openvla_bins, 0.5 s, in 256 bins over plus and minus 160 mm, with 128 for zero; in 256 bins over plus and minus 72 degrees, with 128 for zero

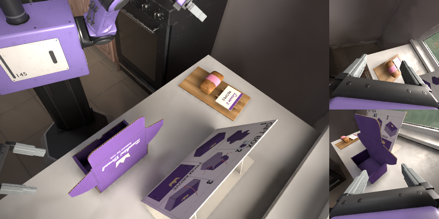R -337 159 596, 82 28 49, 11 78 -61, 94. L 142 -400 950, 75 43 50, 17 61 -77, 94. Base. Camera 828, 7 -56 -83

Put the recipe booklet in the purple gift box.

128 128 128 128 128 128 255 165 186 119 94 160 140 255 128 128 128
